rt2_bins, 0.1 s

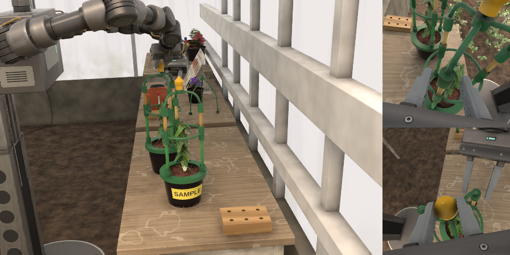R 551 55 475, -21 68 -70, 96 29 -1, 31. L 598 125 381, -18 -80 -58, -97 23 0, 43. Base. Camera 525 -1654 805, 8 94 -34, 99 -10 -4

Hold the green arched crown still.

0 128 128 127 128 128 128 194 128 127 127 128 128 128 165 128 128 128
